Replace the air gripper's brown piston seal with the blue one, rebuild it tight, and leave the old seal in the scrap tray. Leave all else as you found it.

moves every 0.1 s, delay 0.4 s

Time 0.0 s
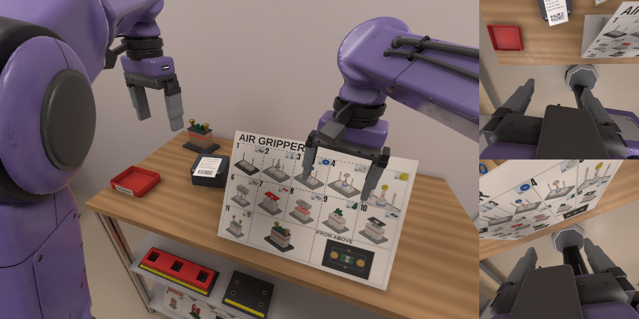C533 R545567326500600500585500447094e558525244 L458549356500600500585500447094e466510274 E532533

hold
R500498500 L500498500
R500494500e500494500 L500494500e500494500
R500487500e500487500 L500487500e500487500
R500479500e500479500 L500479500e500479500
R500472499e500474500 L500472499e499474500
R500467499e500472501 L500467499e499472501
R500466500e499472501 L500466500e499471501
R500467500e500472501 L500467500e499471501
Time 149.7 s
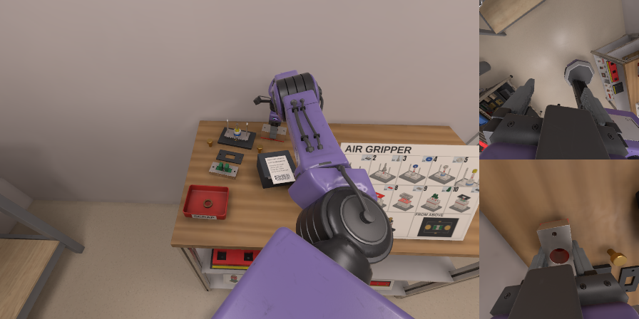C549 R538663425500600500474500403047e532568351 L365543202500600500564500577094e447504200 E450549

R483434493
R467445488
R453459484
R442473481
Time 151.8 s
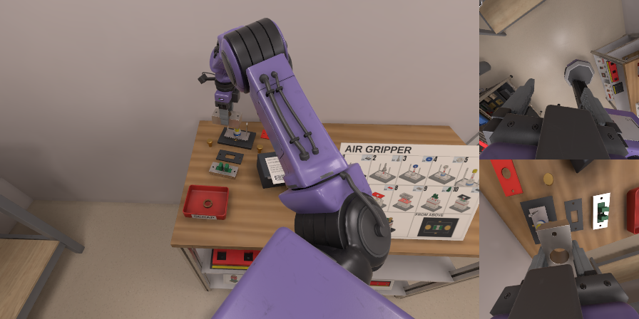C549 R489630409499600500474500403047e507539335 L365543202500600500564500577094e447503199 E450549

hold
R511499511
R520501523
R526503529
R525505528
R519506521500500499500
R512505513
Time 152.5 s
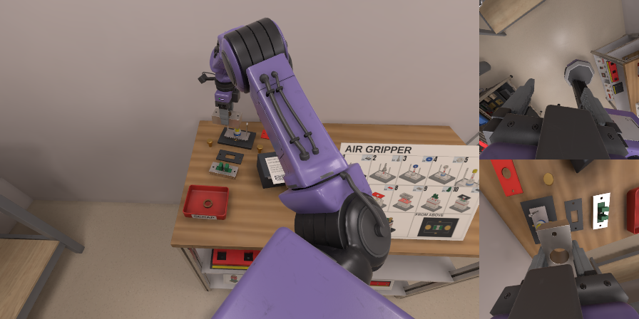C549 R490630409500600500474500403047e507539335 L365543202500600500564500577094e448504200 E450549

R505506506
R502509502
R500512500
R500515499
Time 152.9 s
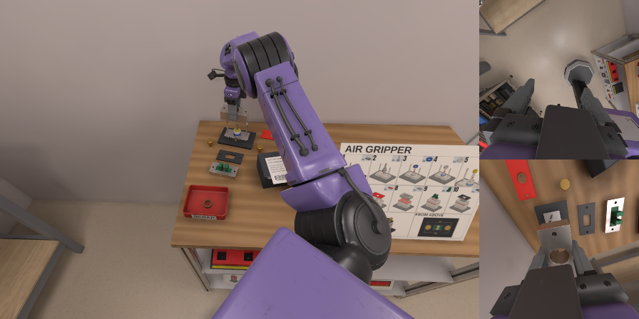C549 R497632418500600499474499403047e512546341 L365542202500600500564500577094e447503199 E450549

R500518500
R500519499
R500514499
hold
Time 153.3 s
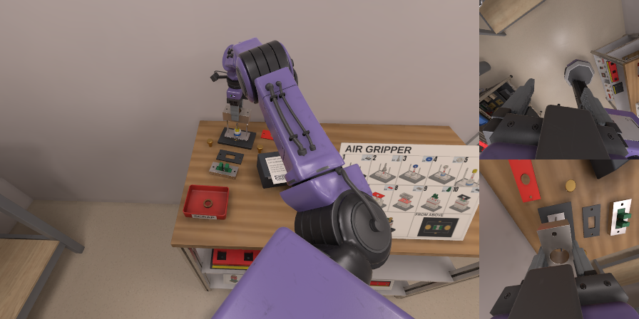C549 R498635420501600499474500403047e512550343 L365543202500600500564500577094e448504200 E450549

hold
hold
hold
R500508499
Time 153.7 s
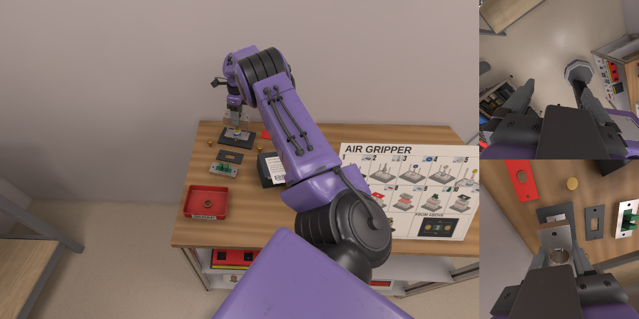C549 R498641419501600499474500403047e512553343 L365543202500600500564500577094e447503199 E450549

R500518499
R500525499
R500528500
R501528500
R501526500
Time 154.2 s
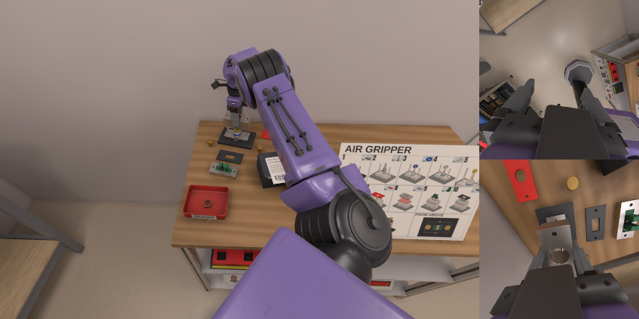C549 R498642420500600500474500403047e512554344 L365543202500600500564500577094e447504200 E450549

R500519499
hold
hold
hold
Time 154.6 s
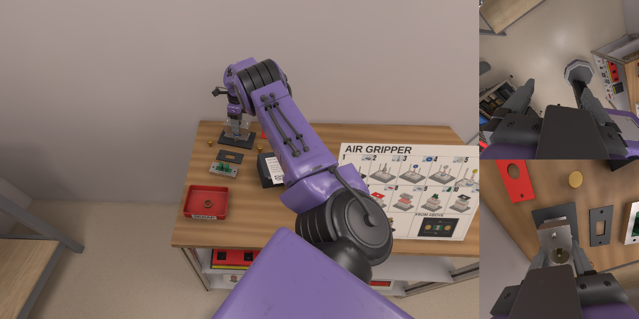C549 R498651420501600499474499403047e511560345 L365543202500600500564500577094e447503199 E450549

hold
hold
R500500499500500500514
hold
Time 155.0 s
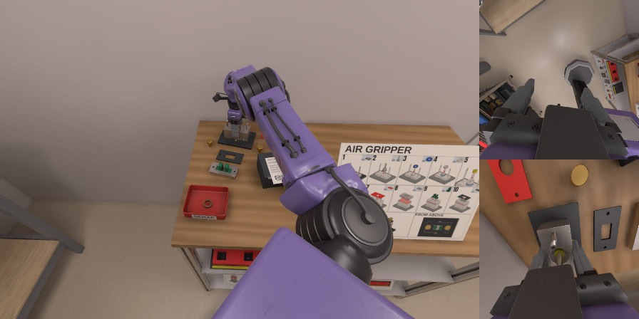C549 R498656420500600500474500403048e511563346 L365543202500600500564500577094e447503199 E450549

hold
hold
R501498500
R500484500
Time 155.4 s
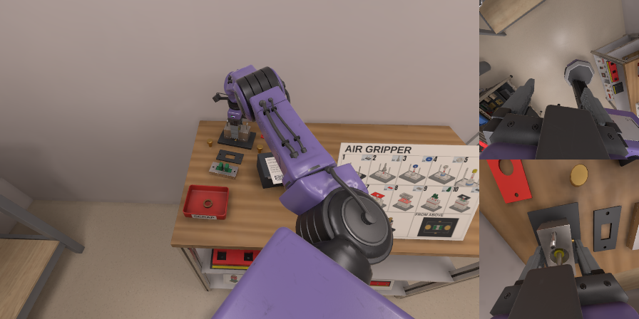C549 R498656420500600500474500403061e511563346 L365543202500600500564500577094e447504200 E450549

R503469499
R516465494
R532471488500500500506e509460492
R547488485e513468495
R557505486e519479499
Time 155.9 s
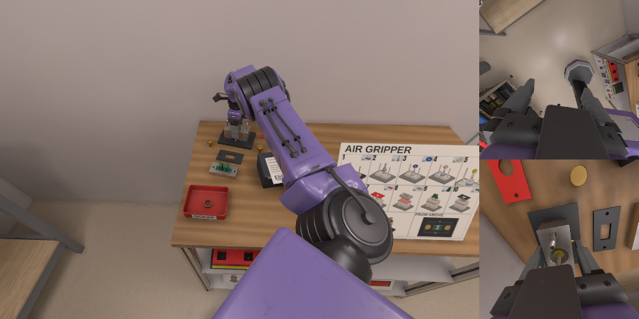C549 R498655419500600500474500403061e511562346 L365543202500600500564500577094e447504200 E450549

R562517494
R563523503
R562525515
R558525523
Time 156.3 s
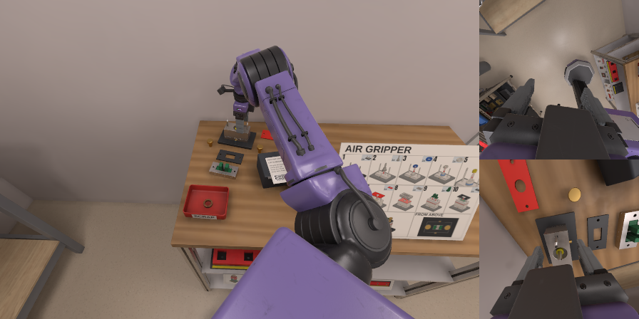C549 R506646417500600500474500403067e514551344 L365543202500600500564500577094e448504200 E450549

R548520524
R536515521
R522509514
R511504507
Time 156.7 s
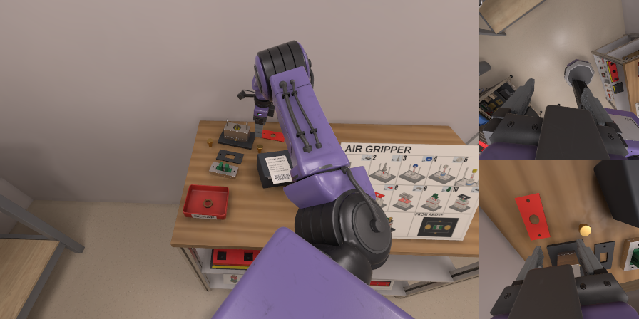C549 R525652417500600500474500403067e522552346 L365542202500600500564500577094e447504200 E450549

hold
hold
hold
hold
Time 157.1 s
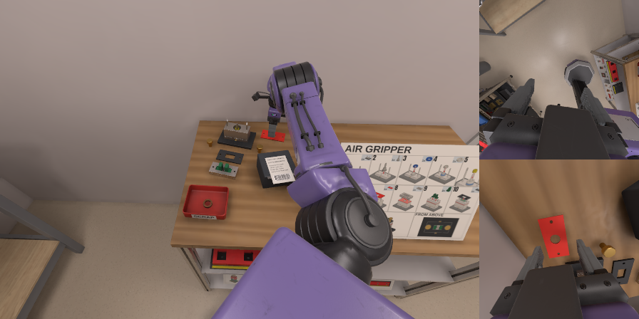C549 R537657424500600499474499403067e530563350 L365542202500600500564500577094e447504199 E450549

hold
hold
R500513500
R500524501
R501527501
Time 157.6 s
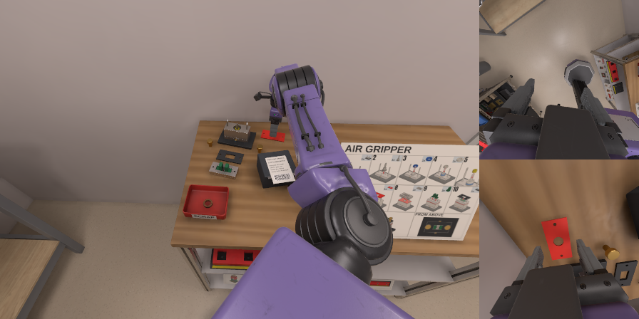C549 R539658424500600500474500403067e531564350 L365543202500600500564500577094e447504200 E450549

R501521501
R501513501
R500507500
hold
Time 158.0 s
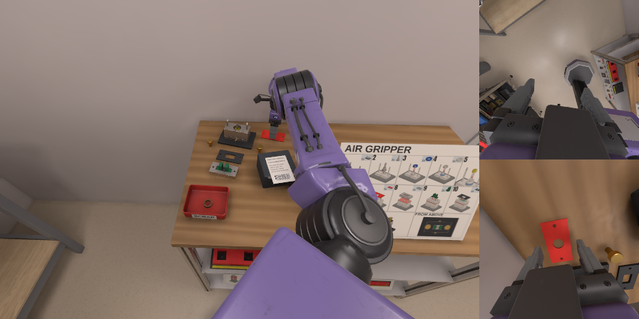C549 R539662425500600500474500403067e531567351 L365543202500600500564500577094e447504200 E450549

hold
hold
R500500500500500500476
hold
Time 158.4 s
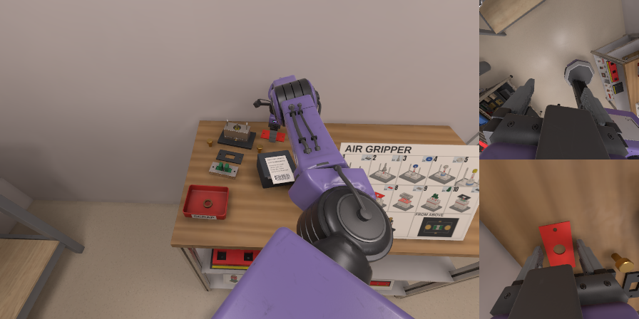C549 R539666425500600500474500403067e531572351 L365542202500600500564500577094e447503200 E450549

hold
hold
hold
hold
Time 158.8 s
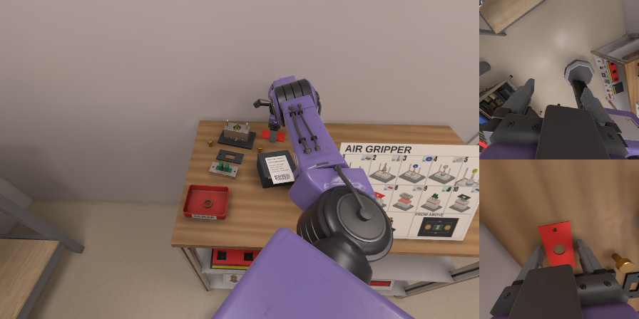C549 R539667425500600500474500403054e531572351 L365543202500600500564500577094e447504200 E450549

R500492500
R500482500
R500463500
R498447499
R492436497
R482435493
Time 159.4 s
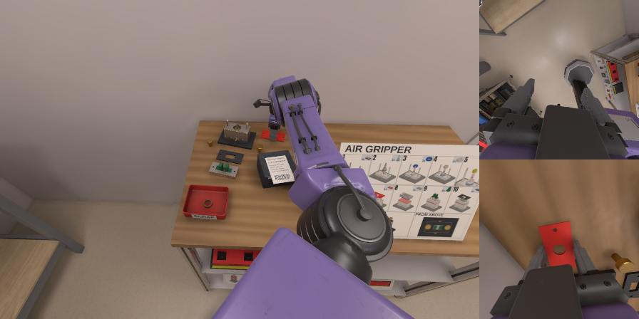C549 R539666425500600500474500403053e531572351 L365542202500600500564500577094e447504200 E450549

R466444488
R452456483
R441468480
R435475478
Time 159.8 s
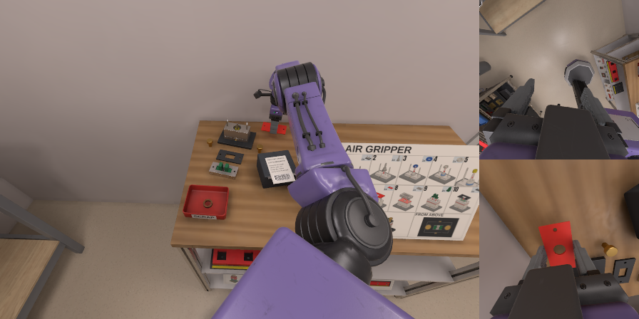C549 R538653425500600500474500403053e531560350 L365542202500600500564500577094e447504200 E450549

R432480477499500500500
R431482477
R431485477
R433489477
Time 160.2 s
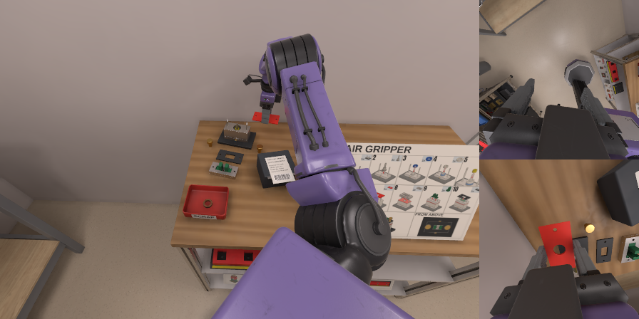C549 R525638421500600500474500403053e524546345 L365542202500600500564500577094e447504200 E450549

R446498481
R462506487
R479509493
hold
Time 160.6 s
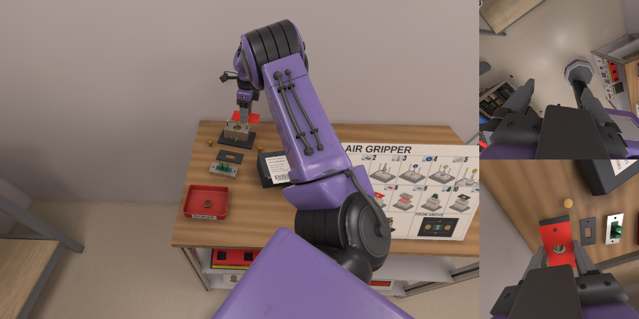C549 R504632414500600500474500403053e513540339 L365543202500600500564500577094e447504200 E450549

R497503499
hold
hold
hold
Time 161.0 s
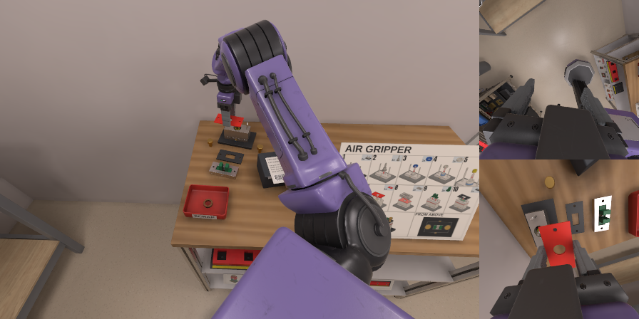C549 R490632409500600500474500403053e507540336 L365543202500600500564500577094e448504200 E450549

hold
hold
hold
hold
